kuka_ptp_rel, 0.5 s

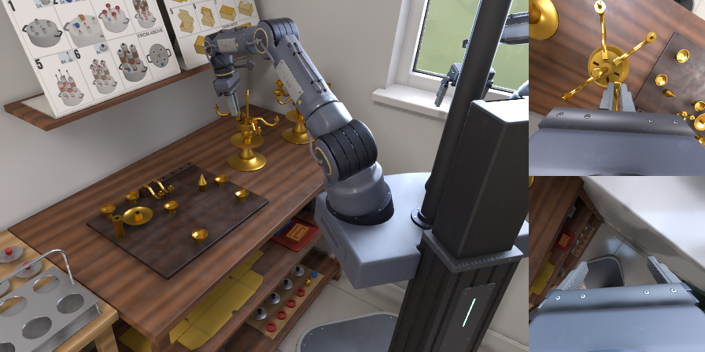R joints -9 -17 -5 130 -30 56 26, 307 -271 304, 26 -5 -97, -17 -99 0, 110. L joints 6 54 -25 48 10 85 39, 589 350 204, -12 -21 -97, -87 50 0, 11. Torso joints 539. Base. Camera -704 604 799, 81 -23 -54, -25 -97 3

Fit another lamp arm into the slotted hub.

L: PTP_REL {A1 -0.34, A2 1.67, A3 -0.40, A4 -2.16, A5 1.65, A6 -0.26, A7 7.04}
L: GRIP(0.0)
